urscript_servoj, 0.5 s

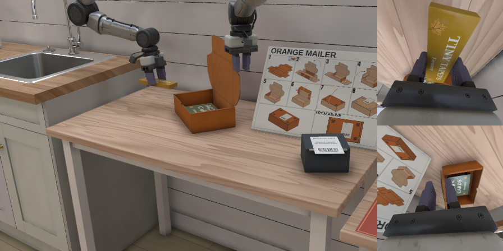R joints 1 71 -55 131 38 -69 -13, 213 -331 1014, -2 0 -100, -96 27 2, 22. L joints -16 34 -55 115 7 -68 -12, 134 123 890, 5 -16 -99, 95 31 0, 49. Torso joints 618. Base. Camera -692 -1498 1395, 48 80 -36, 85 -53 -6
servoj([0.0203, 1.2429, -0.9629, 2.2807, 0.6601, -1.1985, -0.2243]) # right
rq_move(195) # right
servoj([-0.2749, 0.5910, -0.9611, 2.0038, 0.1227, -1.1949, -0.2112]) # left
rq_move(122) # left
set_torso([0.618])
set_base([0.000, 0.000, 0.0000])

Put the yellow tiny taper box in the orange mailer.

servoj([-0.0843, 0.3246, -1.1237, 1.8419, 0.1343, -1.3497, -0.4113]) # left
rq_move(128) # left
set_base([0.000, 0.000, -0.0002])
